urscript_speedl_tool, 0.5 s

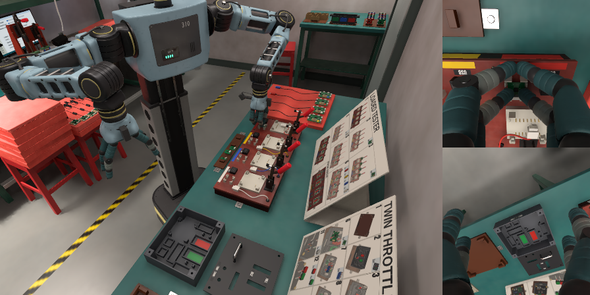R -264 449 511, 0 100 0, 78 0 62, 112, tips 19 -66 131, 19 66 131, -19 66 131, -19 -66 131. L 133 647 946, 1 100 0, 44 0 90, 0, tips 19 7 130, 19 -7 130, -19 -10 131, -19 10 131. Base. Camera 707, -3 64 77, 100 5 0

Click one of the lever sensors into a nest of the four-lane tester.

speedl(in_tool([-0.001, 0.000, 0.000, 0.00, 0.00, 0.00]), a=5) # right
rq_move(0) # right
set_thumb([0.000, 0.000, 0.000]) # right
set_index([0.000, 0.000, 0.000]) # right
set_middle([0.000, 0.000, 0.000]) # right
set_ring([0.000, 0.000, 0.000]) # right
speedl(in_tool([0.000, -0.001, -0.004, -0.01, -0.01, 0.00]), a=5) # left
rq_move(254) # left
set_thumb([0.000, 0.007, 0.001]) # left
set_index([0.000, -0.008, 0.002]) # left
set_middle([0.000, -0.007, 0.002]) # left
set_ring([0.000, 0.007, 0.002]) # left
set_base([0.000, 0.000, 0.000])
